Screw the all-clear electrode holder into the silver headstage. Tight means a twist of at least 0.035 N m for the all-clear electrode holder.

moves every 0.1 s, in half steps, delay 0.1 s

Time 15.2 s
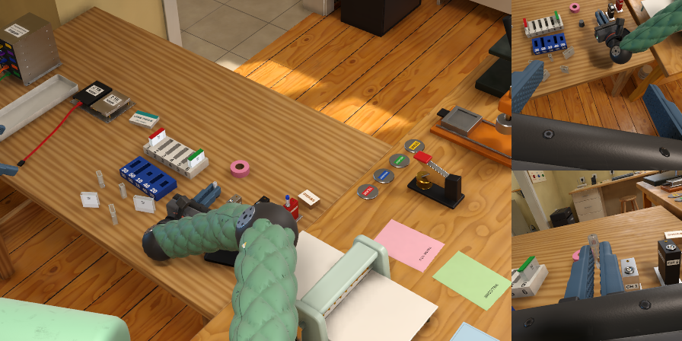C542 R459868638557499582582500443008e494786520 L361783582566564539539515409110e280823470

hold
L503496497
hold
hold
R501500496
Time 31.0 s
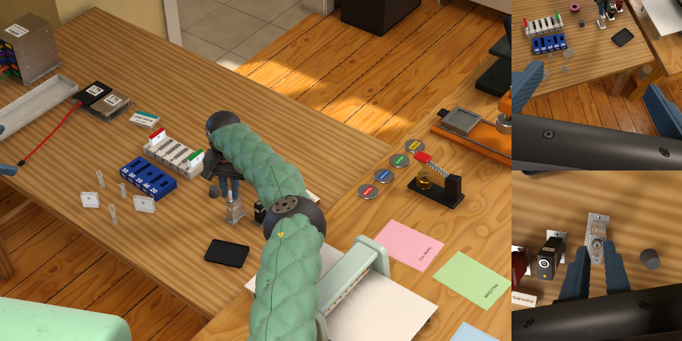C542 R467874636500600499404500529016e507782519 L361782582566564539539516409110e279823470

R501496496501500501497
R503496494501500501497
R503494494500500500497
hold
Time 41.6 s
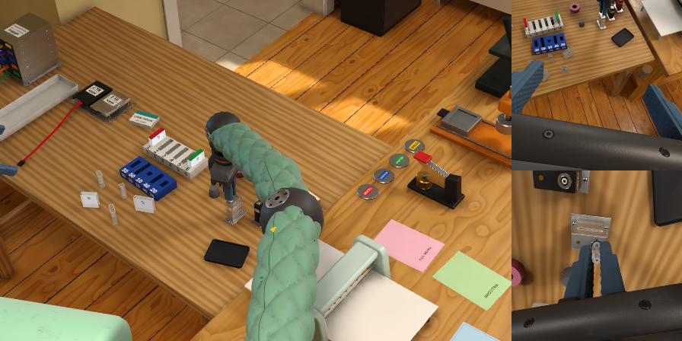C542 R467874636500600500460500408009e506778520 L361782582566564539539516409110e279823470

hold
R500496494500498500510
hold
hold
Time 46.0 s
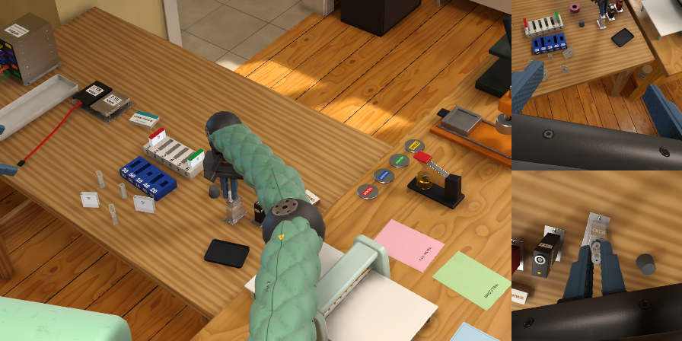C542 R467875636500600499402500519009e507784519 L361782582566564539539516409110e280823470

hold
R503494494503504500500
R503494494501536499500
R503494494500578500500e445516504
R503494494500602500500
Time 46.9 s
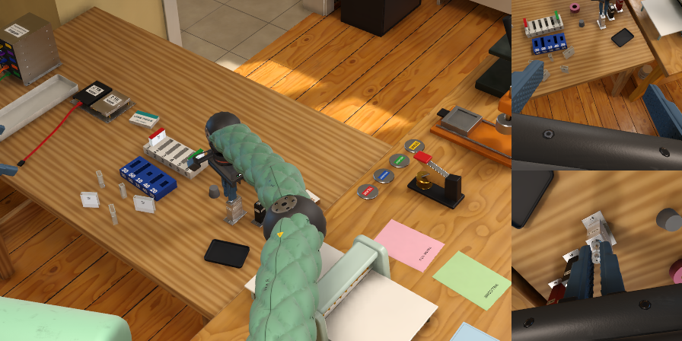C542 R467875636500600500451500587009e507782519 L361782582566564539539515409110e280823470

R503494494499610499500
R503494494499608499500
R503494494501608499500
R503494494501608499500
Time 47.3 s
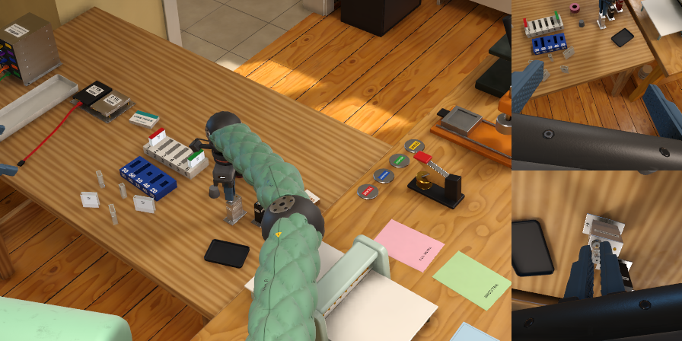C542 R467875636500600499529501596009e506782519 L361782582566564539539516409110e279823470

R503494494500610500500
R503496494500608500500
R501496493499610499500
R501496493499610499500
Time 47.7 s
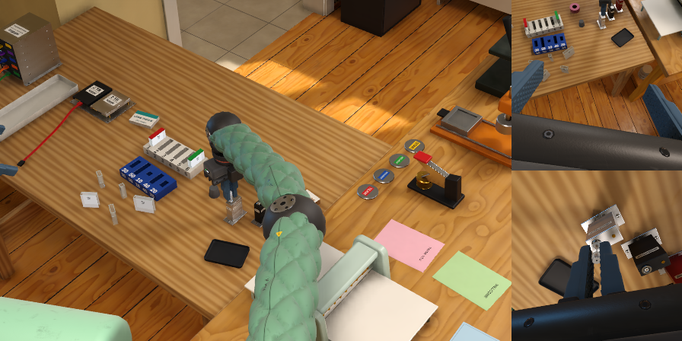C542 R467875636499600500589501546009e507781519 L361782582566564539539516409110e279823470

R501496493500610500500e446522505
R501496493500612500500
R503496494499608499500
R501496493499610499500
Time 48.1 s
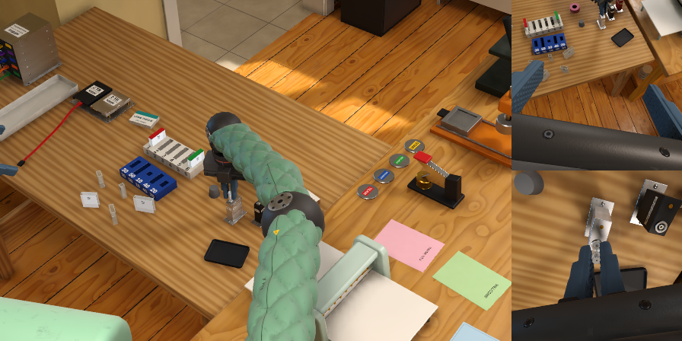C542 R467875636499600500595500468009e506780520 L361782582566564539539516409110e280823470

R501496493500608500500
R501496493500610500500
R503496494500606500500
R501496493500572500500
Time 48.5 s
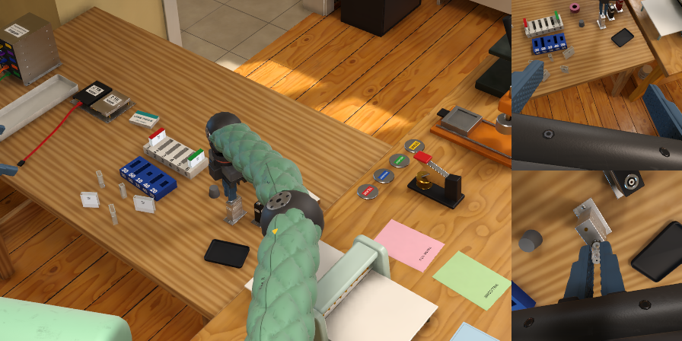C542 R467875636500600500543500410009e506779520 L361782582566564539539516409110e280823470

R501496493500530500500
hold
hold
R501496493499508501500
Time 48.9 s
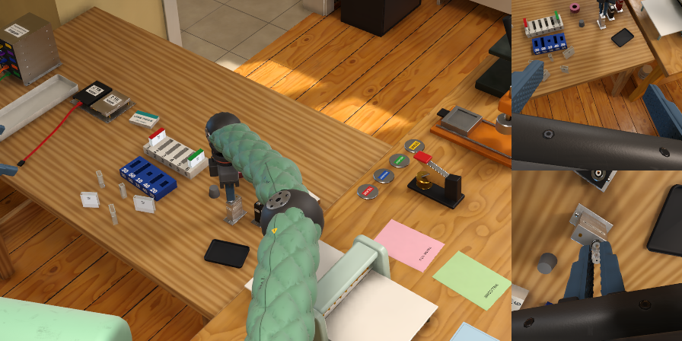C542 R467875636500600500511500401009e506779520 L361782582566564539539516409110e280823470

R501496493499520501500
R501496493500526500500
R501496493499526499500
R501496493499522499500
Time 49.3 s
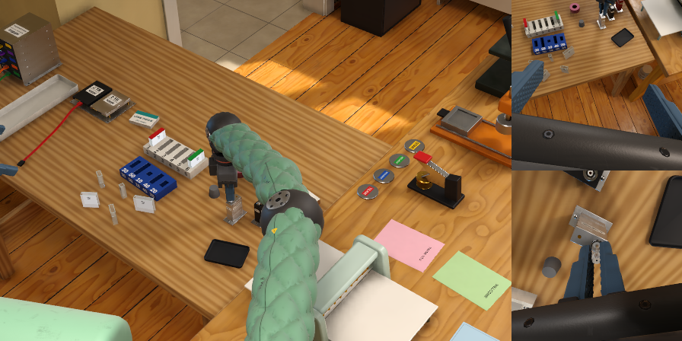C542 R467875636500600500499500400009e506778520 L361782582566564539539516409110e280823470

R501496493500516500500
R501496493500510500500
R503494494500498500500
hold
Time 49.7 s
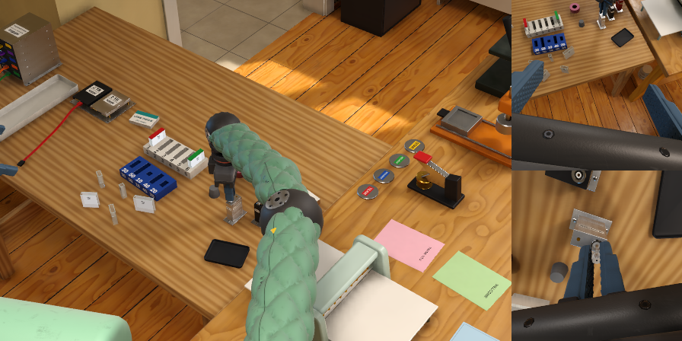C542 R467875636500600500485500401009e506778520 L361782582566564539539516409110e280823470

hold
hold
hold
R503494494500512500500
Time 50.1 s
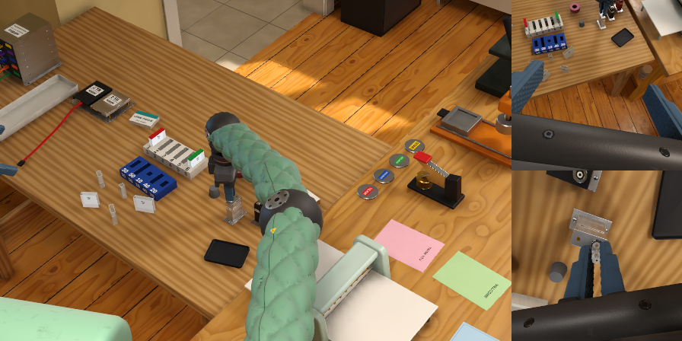C542 R467875636500600500488500401009e505778520 L361782582566564539539516409110e279823470

R503494494500524500500
R503494494500530500500
R503494494501532499500
R503494494501532499500
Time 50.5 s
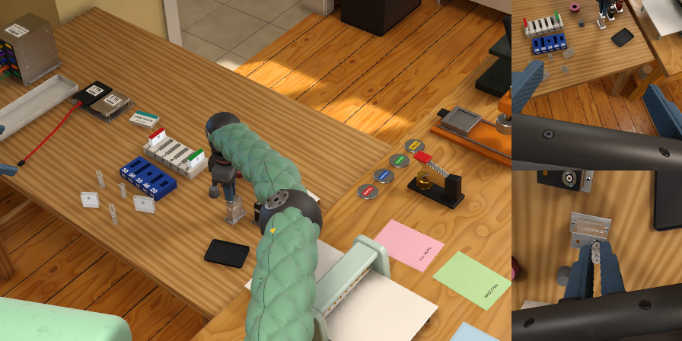C542 R467875636500600500471500404009e505778520 L361782582566564539539516409110e279823470

R503494494500530500500
R503494494500530500500
R503494494500530500500
R503494494500518500500
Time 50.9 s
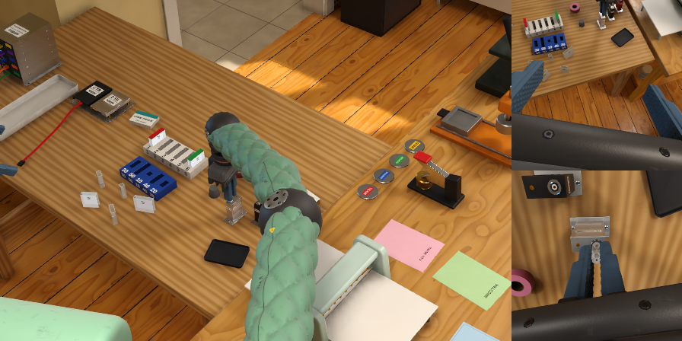C542 R467875636501600500451500413009e505778520 L361782582566564539539516409110e279823470

hold
hold
R503494494500502500518
hold
hold
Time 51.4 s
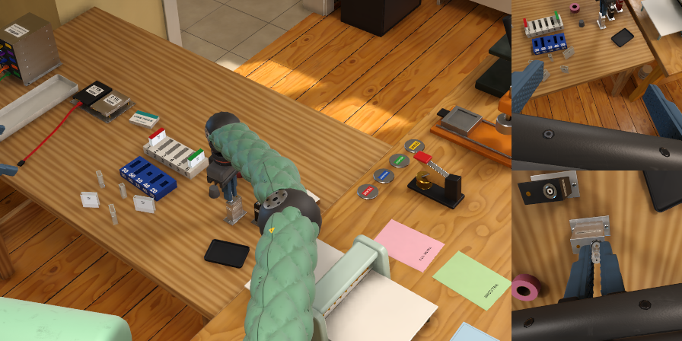C542 R467875636500600499446500416009e505778520 L361782582566564539539516409110e280823470

hold
R503494494501500501509
R503480494
R503462494501500499504
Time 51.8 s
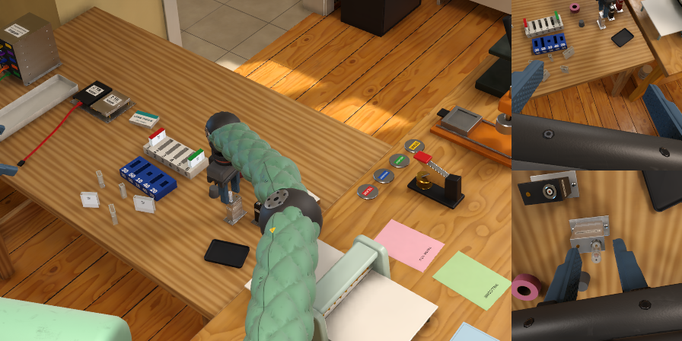C542 R467874636500600500445500416036e505778520 L361782582566564539539516409110e280823470

R503442494504500498500
R501430490508500500506
R503416481514500502500
R503416467517500502505
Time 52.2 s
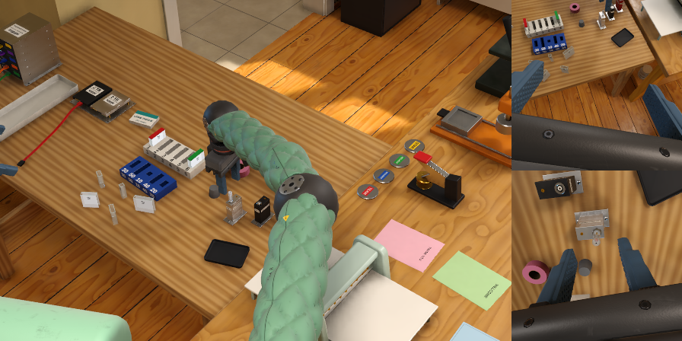C542 R467862635501600504445504416046e513769520 L361782582566564539539515409110e280823470

R507426450517500502500
R505440437514498502503
R507454433511500502500e554448476
R504468439509500502500e537466483
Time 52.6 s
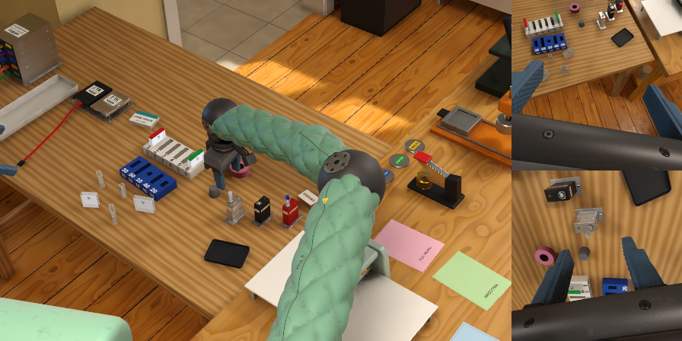C542 R468848624499599517446513417054e532751514 L361782582566564539539516409110e279823470

R505480450507500501500
R505490462 L501498499
R505494480
hold
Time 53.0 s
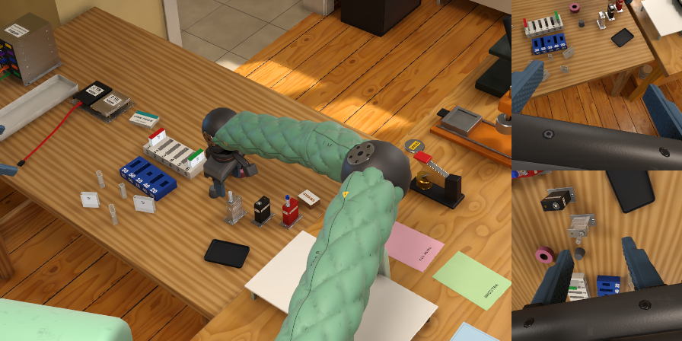C542 R469845615499598521445517418054e542741509 L361782582566564539538516409110e280823470

hold
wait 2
R501496496
L503496497
hold
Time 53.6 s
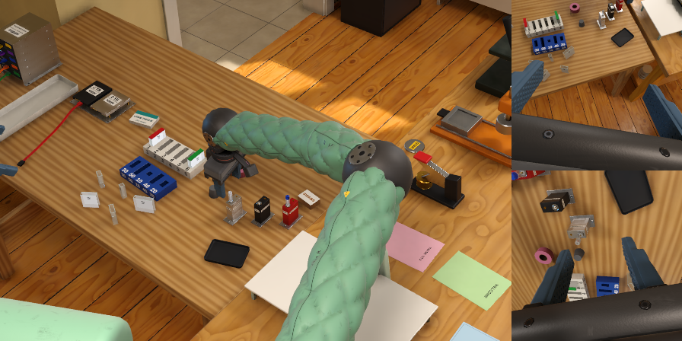C542 R469845615499598521445516418054e542741509 L360782582566564539539516409110e279823470

hold
L503496497
hold
hold
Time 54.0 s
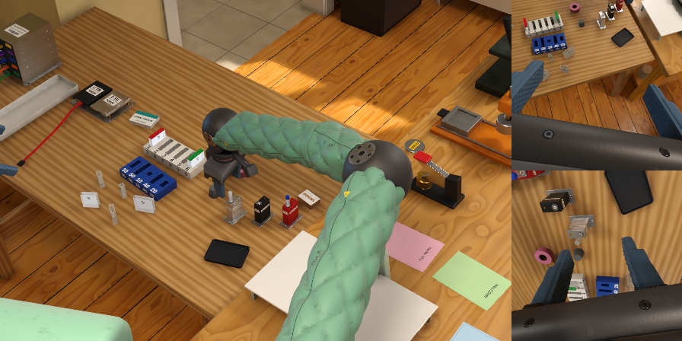C542 R469845615499598520445516418054e542741509 L361783582566564539539516409110e280823470

hold
hold
hold
hold
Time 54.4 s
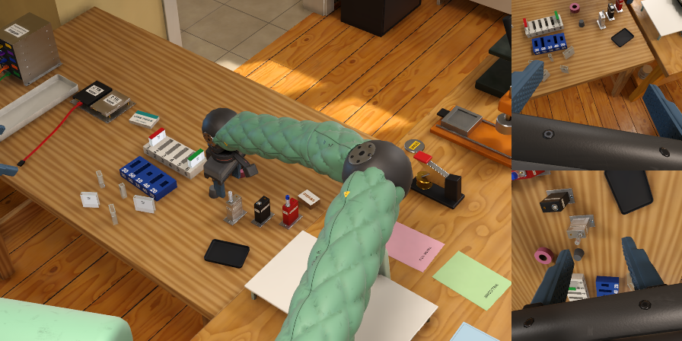C542 R469845615499598520445516418054e542741509 L361782582566564539539516409110e280823470

done
